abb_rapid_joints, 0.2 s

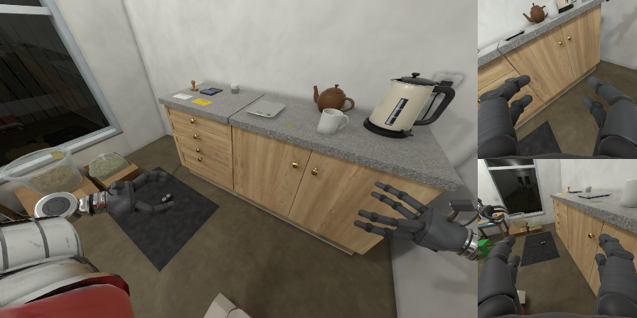R joints 33 33 -12 105 101 -65 39, 563 -121 815, 26 95 -19, 96 -28 -7, 126, tips 18 -74 147, 18 74 147, -18 74 147, -18 -74 147. L joints -29 13 60 131 103 -68 10, 320 431 761, 85 -41 -32, -51 -79 -34, 90, tips 18 55 147, 18 -51 147, -18 -51 147, -18 51 147. Torso joints 248. Camera 161 45 1179, 65 41 -64, 53 -85 0
T_ROB_R: MoveAbsJ [32.6,32.7,-11.6,105.0,101.5,-64.7,39.3], vmax, fine, tool0;
T_ROB_R: g_MoveTo 126.1;
T_ROB_R: Set_thumb [18.4,-73.8,146.7];
T_ROB_R: Set_index [18.4,73.6,146.7];
T_ROB_R: Set_middle [-18.4,73.6,146.7];
T_ROB_R: Set_ring [-18.4,-73.6,146.7];
T_ROB_L: MoveAbsJ [-29.4,12.5,60.0,131.3,103.5,-67.9,10.1], vmax, fine, tool0;
T_ROB_L: g_MoveTo 90.0;
T_ROB_L: Set_thumb [18.4,55.2,146.9];
T_ROB_L: Set_index [18.4,-50.8,146.8];
T_ROB_L: Set_middle [-18.4,-50.8,146.8];
T_ROB_L: Set_ring [-18.4,50.8,146.8];
Set_torso [247.9];

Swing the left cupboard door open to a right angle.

T_ROB_R: MoveAbsJ [32.6,32.7,-11.6,105.0,101.5,-64.7,39.2], vmax, fine, tool0;
T_ROB_L: MoveAbsJ [-24.7,14.5,51.2,131.6,94.2,-63.3,11.1], vmax, fine, tool0;
T_ROB_L: g_MoveTo 74.7;
T_ROB_L: Set_thumb [18.4,48.2,146.9];
T_ROB_L: Set_index [18.4,-39.9,146.8];
T_ROB_L: Set_middle [-18.4,-39.9,146.8];
T_ROB_L: Set_ring [-18.4,39.8,146.8];
